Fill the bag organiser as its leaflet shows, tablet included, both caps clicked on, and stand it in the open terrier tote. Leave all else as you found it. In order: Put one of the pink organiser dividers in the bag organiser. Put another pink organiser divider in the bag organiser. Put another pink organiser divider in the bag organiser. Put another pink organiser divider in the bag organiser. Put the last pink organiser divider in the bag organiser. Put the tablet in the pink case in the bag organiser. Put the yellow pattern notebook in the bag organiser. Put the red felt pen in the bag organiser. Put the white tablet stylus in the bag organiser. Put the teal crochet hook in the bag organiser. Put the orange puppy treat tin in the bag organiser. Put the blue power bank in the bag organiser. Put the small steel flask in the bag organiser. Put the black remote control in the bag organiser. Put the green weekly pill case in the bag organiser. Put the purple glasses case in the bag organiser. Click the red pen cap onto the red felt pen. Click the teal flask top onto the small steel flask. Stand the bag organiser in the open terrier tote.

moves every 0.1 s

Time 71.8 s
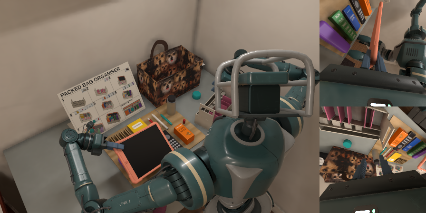C546 R568713488457590510483502402038e662676462 L464719402587549508549418472013e449711333

R443479468505476508500e467495524 L529468534506525524500e484463551
R444480468505476508500 L529469535509524525500e488457549
R445479468505477509500 L530469537513523525500e492451546
R445479468504477509500 L531471540517522524500e497447542
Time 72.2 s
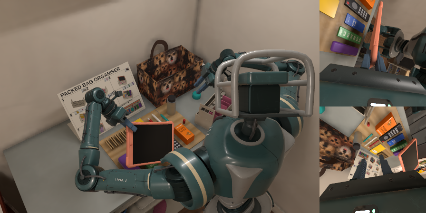C546 R544705475446584500516510402038e647674473 L476707417559580487562445444013e444693355

R446480468504477509500 L531473544521520524500e502446537
R451481471505479508500 L531475548524517523500
R461485477504484506500 L532478550527514522500e510457528
R474490485502489504500 L532481549528512518500e511468524
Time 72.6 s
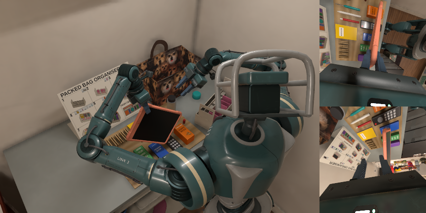C546 R524697464439579487543519412038e629673479 L489698436524597506556491417013e446673370

R488495492 L525484540524509513500e509481517
R497498497500498501500 L518488529516506507500
R500500500 L508493515508502503500
hold
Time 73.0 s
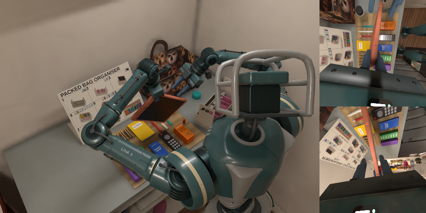C546 R521696462439578485547520414038e625673480 L497694448511595528547520414013e450668376

L500497500502500499500
hold
hold
R495508499497499506500
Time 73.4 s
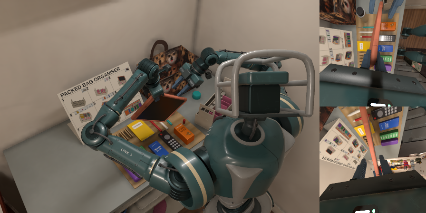C546 R520696462439577485547520414038e625673480 L497694448512595529547520414013e449668376

R489517498494498511500
R485522497492498514500
R483522496492498514500
R481520494494498509500
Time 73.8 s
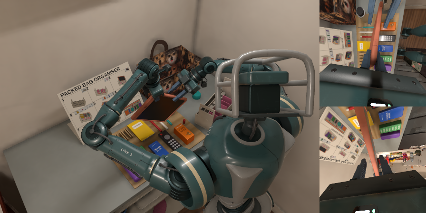C546 R515704461427564476546520413038e628683479 L497694449512595529547520414013e449668376

R480518493497499504500
R480516492
R484514493
R491508496
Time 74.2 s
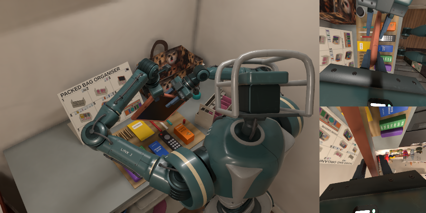C546 R507711458425560473546519413038e622688479 L497694449512595529547520414013e449668376

hold
hold
R500499499
R500499499500500500462
hold
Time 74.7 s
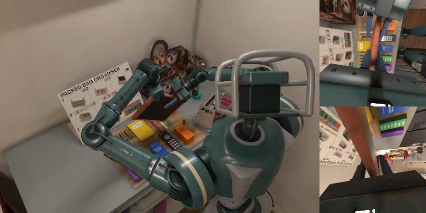C546 R506712458425560473546519413038e621689479 L497694449512595529547520414013e449668376

R500500500
hold
hold
hold
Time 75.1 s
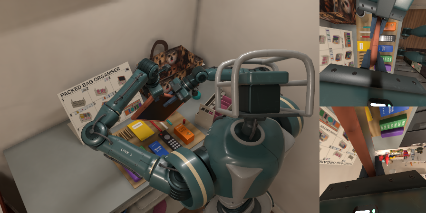C546 R506712458425560474546520413014e621689479 L497694449511595529547520414013e449668376

R500500500500500500500
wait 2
L501500500500501500540
L501500500500501500540
R500498500 L500500500500500500540
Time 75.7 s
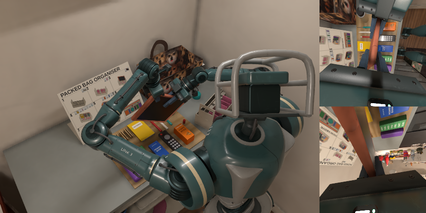C546 R506713458425561473546519413014e621689479 L497694449511595529547520414026e450668376

L499500500501500499540
L500500499501500500540
L500501499500500500540
L500501500499500500540
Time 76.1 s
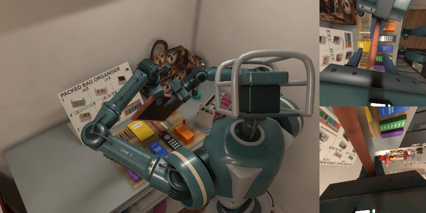C546 R506712458425561473546519413014e620689479 L497694449512595530547521414062e449668375

L500501500500500500540
L501500500500500500500
hold
hold
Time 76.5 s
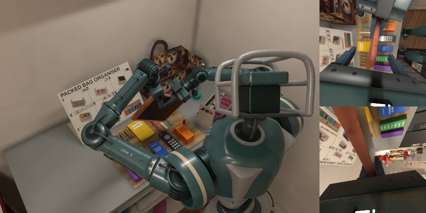C546 R506712458425561474546519413014e620689479 L497694449512595529547521414098e449668376

hold
hold
L500500499
L499493497
L497480493
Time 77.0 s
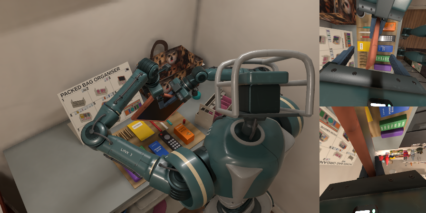C546 R506712458425561473546519413014e620689479 L496692448512595529547520414102e449668375

R506499505501499499500 L496470491
R517500514503498495500 L496468490500502501500
R530500526506496490500 L495481493499506501500
R542501536509495486500e521483499 L495502499499510502500
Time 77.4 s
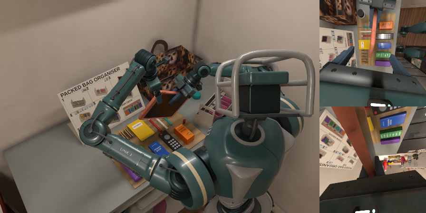C546 R515712465434570474552519417014e624687479 L495682445512595528542520411102e449663374

R549502543510494483500e520479499 L493527505498516504500
R553502546510494482500e519480498 L491546509497523506500
R554501547510493482500 L490558512496528506500
R555500547511493481500 L490563514496531506500
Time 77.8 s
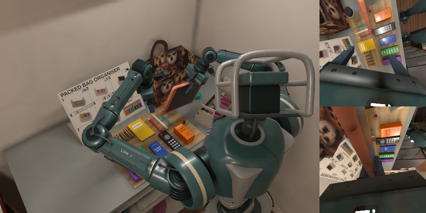C546 R537713484457588480565515425014e631679478 L491702449513597519508518402102e449671376

R555501547511493481500 L490566514496531507500e505526509
R555500548511494481500 L489566514497531507500e507522511
R555499547511494481500 L488565513497532507500
R554500546511494481500 L488565513497532507500
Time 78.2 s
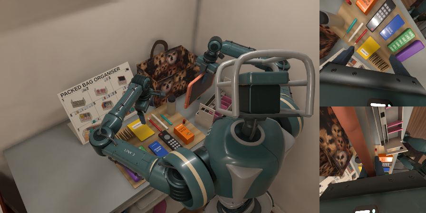C546 R559714503484598492575507434014e635674477 L486730455509599508462511408102e452682380

R547500541509494484500 L488563514497531507500
R536502531507496488500 L489563514497530507500
R523501519505497492500e503496499 L490555512497527506500
R510500508e500495500 L492542509498521505500
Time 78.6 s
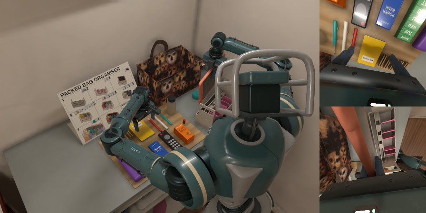C546 R572715514499600500579500439014e636673477 L481754460502600500428501431102e459691387

L494525506500513503500
L498511503
L499501501
L500499500500500501500
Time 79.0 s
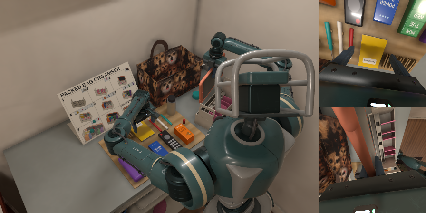C546 R572715514500600500579500439014e636672477 L481759461500600500423500437102e461694389

R501498500
hold
R500499498498500501500
R498499495493500505500
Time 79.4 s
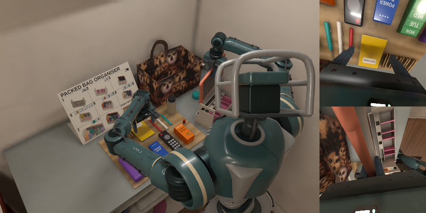C546 R572715513498600497579500439014e636672477 L480759461500600500422499437102e462694389

R497502493489501508500
R496505492487501509500
R497505493490500507500
R499502496496500504500
